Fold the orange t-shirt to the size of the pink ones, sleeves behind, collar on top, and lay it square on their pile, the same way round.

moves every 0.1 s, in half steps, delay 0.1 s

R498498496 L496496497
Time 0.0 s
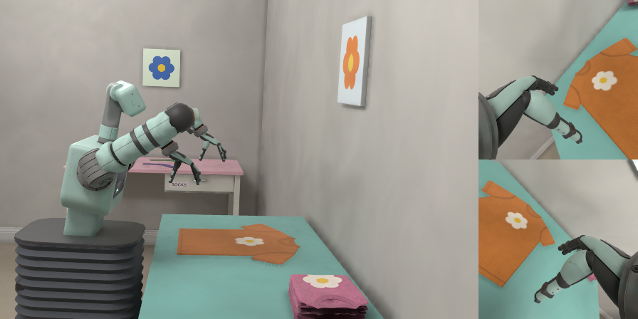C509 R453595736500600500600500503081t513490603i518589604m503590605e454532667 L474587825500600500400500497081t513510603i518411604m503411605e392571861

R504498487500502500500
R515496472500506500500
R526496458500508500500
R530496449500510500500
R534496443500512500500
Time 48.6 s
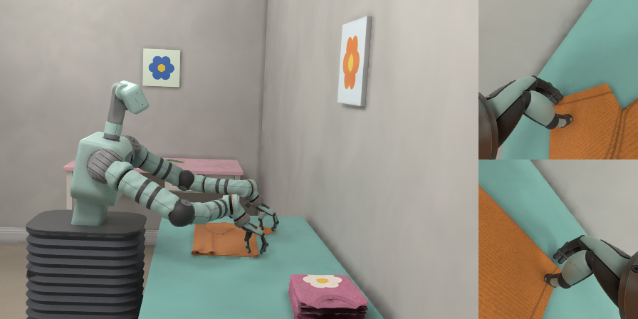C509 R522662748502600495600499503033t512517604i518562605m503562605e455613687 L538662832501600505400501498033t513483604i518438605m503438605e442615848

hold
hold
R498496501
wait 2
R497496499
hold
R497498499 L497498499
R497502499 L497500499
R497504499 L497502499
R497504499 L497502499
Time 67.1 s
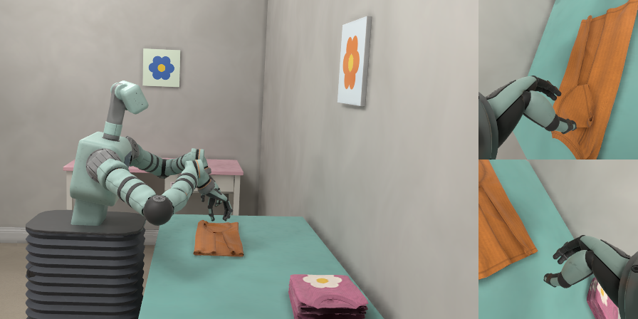C509 R486627729503600495593499537032t513517605i518562606m503561605e441603654 L474633826491598515411485544054t513494605i518427605m503427605e413609883

L544468462500524491500
L542474463501524493500
L538476465499520494500
L531480468499516494500
L525484474500514496500
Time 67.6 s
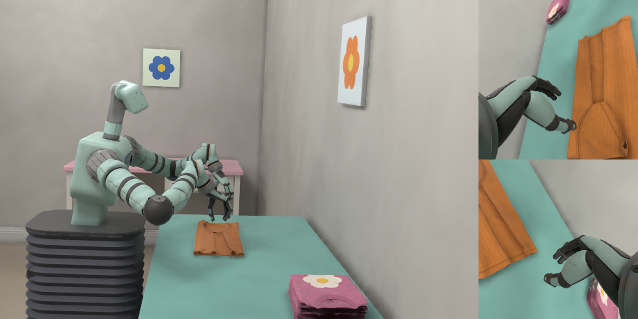C509 R486627729503600495593499537032t513517605i518562606m503561605e441603654 L487626816500599516423490563054t513494605i518427605m503427605e426609875

L513490486
L503494496499502498500
hold
hold
hold
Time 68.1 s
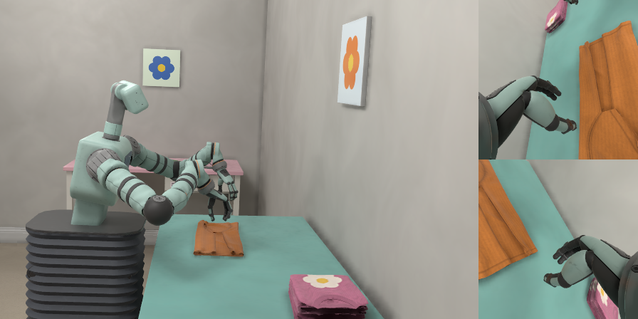C509 R486627729503600495593499537032t513517605i518562606m503561605e441603654 L491624812503599516427491568054t513494605i518427605m503427605e429609871

L497498499
hold
L496498502
L496498502
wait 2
B498504500
B492514500
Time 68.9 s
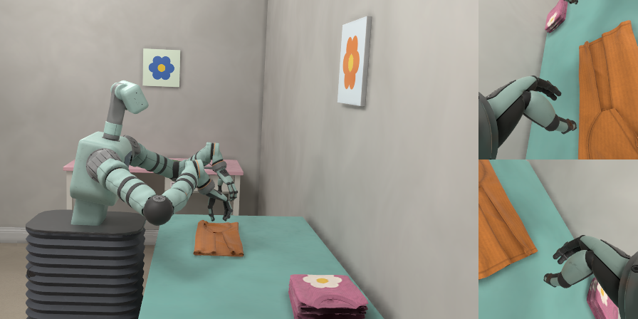C509 R486627729503600495593499537032t513517605i518562606m503561605e441603654 L490624812503599516427491568054t513494605i518427605m503427605e429609872

R496496505500500500500 B484527500
B477537500
B474543500
B475542500
B480534500
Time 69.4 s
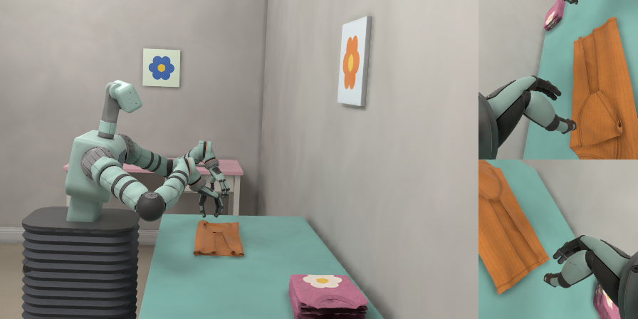C509 R476627745503600495593499537032t513517605i518562606m503561605e431603670 L480624828503599516427491568054t513494605i518427605m503427605e418609887

B487522500
hold
hold
hold
hold
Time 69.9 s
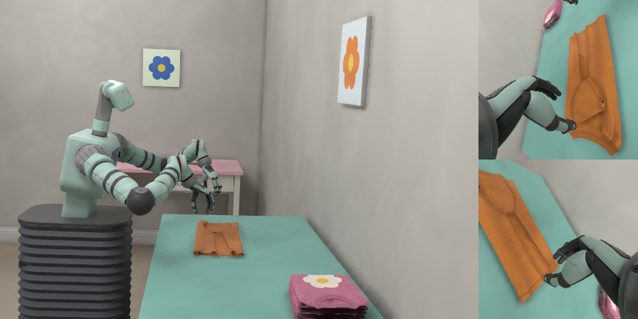C509 R469627754502600495593500537032t513517605i518562606m503561605e423603679 L473624837503599516427491568054t513494605i518427605m503427605e412609896

hold
hold
hold
hold
hold
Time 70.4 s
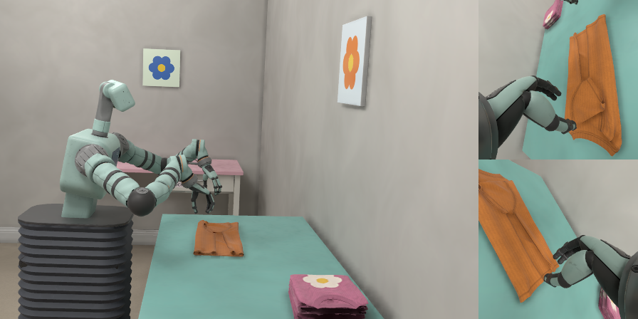C509 R469627754503600495593499537032t513517605i518562606m503561605e424603679 L473624837503599516427491568054t513494605i518427605m503427605e412609896

hold
hold
R496494502 L496494502
Re512504501 Le511504504
R497494499e517510498 L497494499e518510504
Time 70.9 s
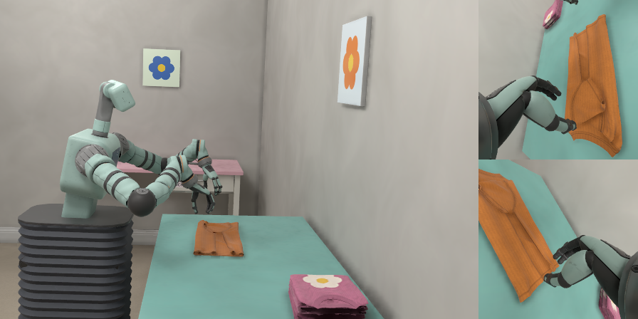C509 R469627754502600495593499537032t513517605i518562606m503561605e424603679 L473624837503599516427491568054t513494605i518427605m503427605e412609896

Re521512498 Le523514506
R500494500e524508499 Le522510509
Re526510498 L498496501e525512510
Re524510499 Le524510508
R497496499e521510498 L497496499e522510507
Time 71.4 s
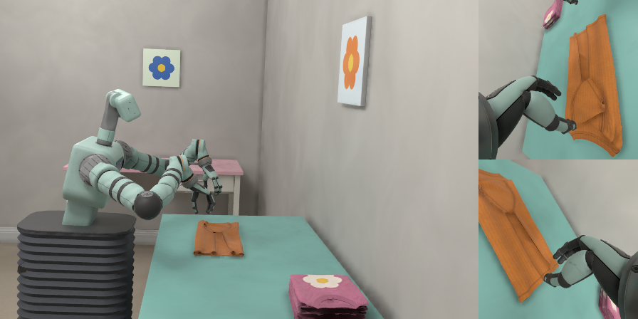C509 R469627754502600495593499537032t513517605i518562606m503561605e430606678 L473624837503599516427491568054t513494605i518427605m503427605e417612899

Re518508500 L497496499e518510504
R497498499 Le513510503
L497498499
L497498499
hold
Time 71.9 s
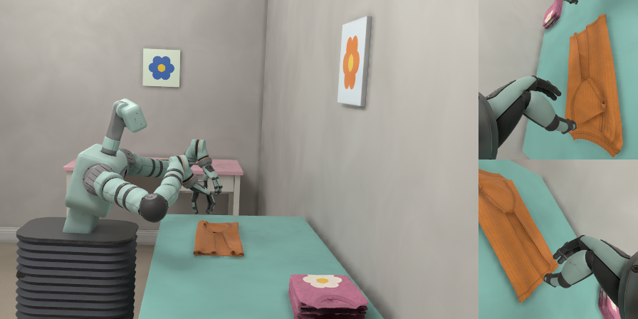C509 R470627754503600495593499537032t513517605i518562606m503561605e434607678 L473624837503599516427491568054t513494605i518427605m503427605e421614900

hold
hold
hold
R498498496500496500500t500497500i500502500m500503500 L506498486499504498500t500495500i500505500m500505500
R497498490500490500500 L512498471501508497500
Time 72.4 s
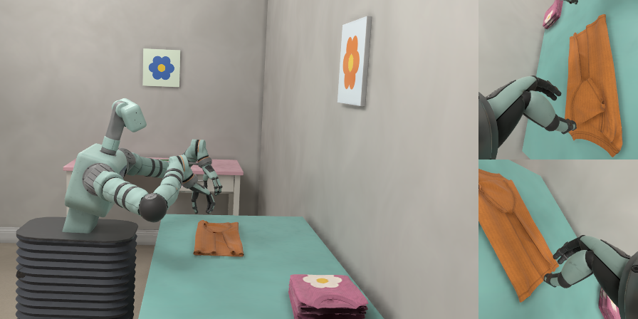C509 R469627754502600495593499537032t513517605i518562606m503561605e433607678 L473624837503599516427491568054t513494605i518427605m503427605e421614900

R499500485502486499500 L518498464501508497500i500505500m500505500
R499502485502484499500 L521498458501510497500t500496500i500505500m500505500
R499502485502484499500 L522498455500512496500t500496500
R499502485502482499500 L523500452500512496500t500500499i500501500m500500501
R499504485500480500500 L525502447500512496500t501491499i500506499m500503500e530520449
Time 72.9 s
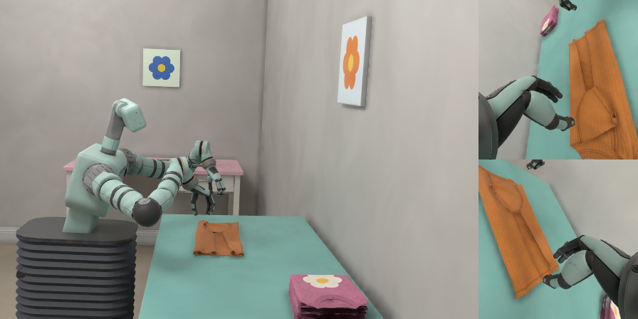C509 R470627750503600497587499549037t512515604i518564606m503564606e428611674 L479624827507598516434493575041t513488605i518435605m504434605e428615892

R498504483500480500500 L526502444499514494500t500499500i500501500m500501500e530522444
R498506483502478499500 L526502442499516494500t500492499i500505499m500504499e527518443
R499508485502476499500 L526502437499516494500t499502500i500498500m499500500
R499508485502476499500 L526506433499516494500m500499500
R499510485502474499500 L526508433499518494500t500503501i500497501
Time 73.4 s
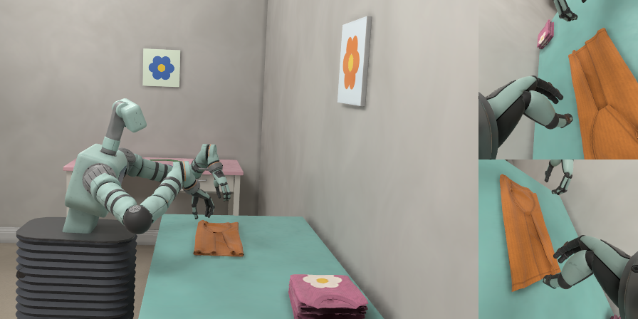C509 R470630746504600499575497566037t512515604i518564606m503564606e422616670 L487626811513598514444495583032t513482604i518439605m503437605e436618877

R500512487502474499500e487534502 L525508431499518494500
R499512489502472499500e489536505 L525508429498520492500
R498514492500470500500 L523510426498520492500
R499514494499470498500 L520510425500520491500m500501500
R498516496502472499500 L518514426500520491500
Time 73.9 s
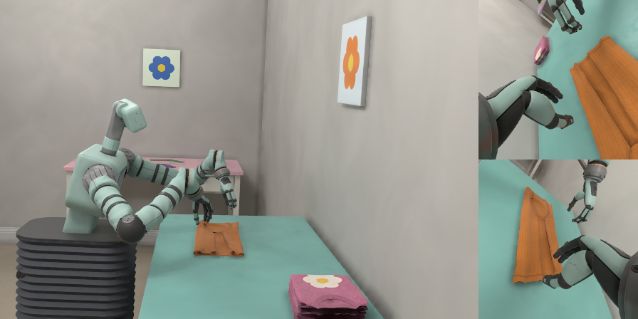C509 R470634742505600502555496583037t512515604i518564606m503564606e417623669 L495629790521597511460498592037t513485605i518436606m504435605e442620859

R499516498502472499500 L516514425498518492500
R499516503502474499500 L514516426499514494500
R500514504502476499500 L512518427502512495500
R498514505502480499500 L508522428502510495500e502480443
R498514505502482499500 L508526431502510495500
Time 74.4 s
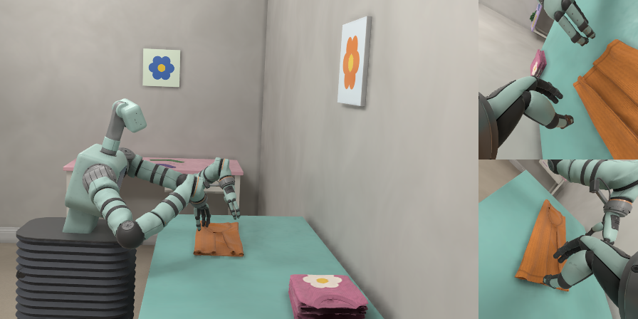C509 R471639742505600505531494595037t512515604i518564606m503564606e417629671 L501634769527596508475499597037t513485605i518436606m504436605e443618841

R499516507500480500500 L509528437502510495500
R499520507500480500500 L506532441500508496500
R499524507502480499500 L506538450502508495500
R497528508502480499500e502530521 L503540458502510495500
R498534505502486499500 L499544471e489496465
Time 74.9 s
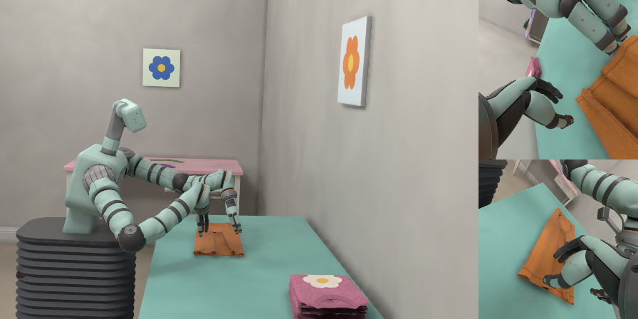C509 R471645743504600508513492599037t512515604i518564606m503564606e418633675 L503644751532594508484497599037t513485605i518436606m504436605e441614825

R498540505500494500500 L498548483499502498500e492498479
R498544505500498500500 L498546492e495502485
R498544505 L496542497e495502487
R497540504 L497536499e495502489
R496532502 L496530502e495500489
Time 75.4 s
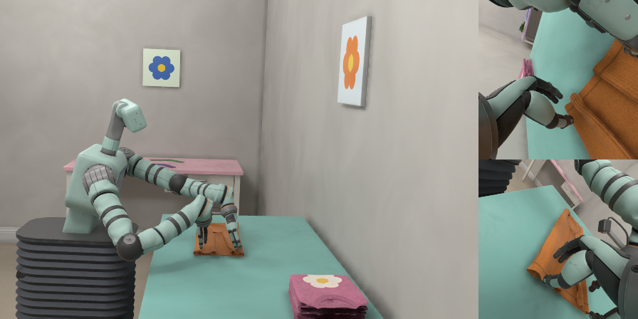C509 R471657744503600509506491599037t512515604i518564606m503564606e415641679 L504657745533594508487497599037t513485605i518436606m504436605e439614819

R496518502 L495516503e495500491
L496502505e498498492
Le499500494
hold
hold
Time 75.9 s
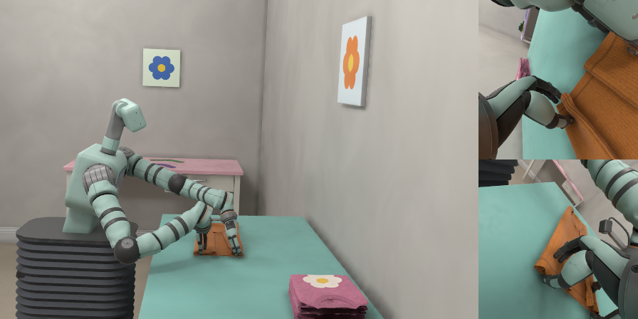C509 R471662744504600509506491599037t512515604i518564606m503564606e413644680 L504662745533594507487497599037t513485605i518436606m504436605e439614819

hold
R499496503 L496494505
L494492505
hold
hold
hold
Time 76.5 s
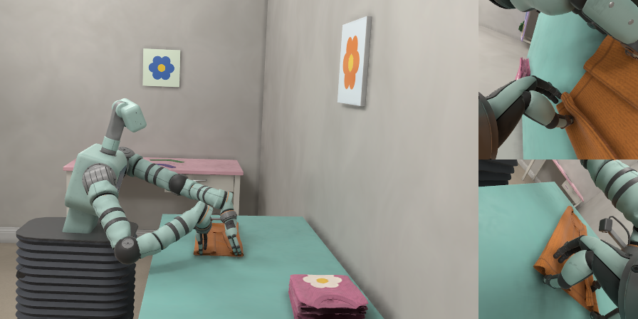C509 R471662745504600509506491599037t512515604i518564606m503564606e413644680 L504662746533594507487497599037t513485605i518436606m504436605e439615820

L496496502
R497500504 L497498504
R497502504 L497500504
R498504501 L497500504
R498504501 L497498504
R498502501 L497498504
